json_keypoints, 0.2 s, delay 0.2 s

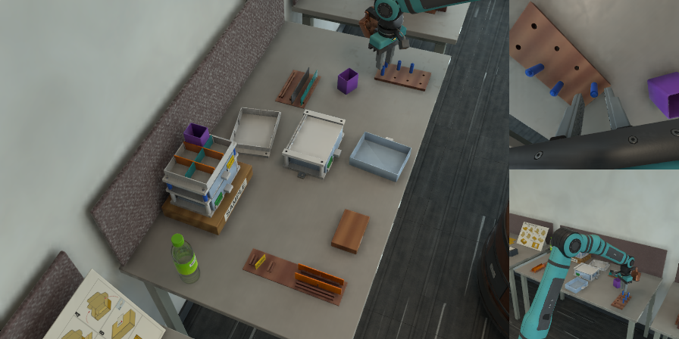R 802 82 701, 0 -1 -100, 16 99 -1, 30. Camera 93 1246 1860, 48 -39 -78, -70 -71 -8
{"arm": {"points": [801.8, 83.0, 820.7, 798.0, 57.6, 700.8, 806.2, 107.0, 700.6]}}

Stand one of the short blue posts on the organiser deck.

{"arm": {"points": [801.5, 83.7, 784.9, 797.7, 58.1, 665.1, 805.8, 107.5, 664.7]}}
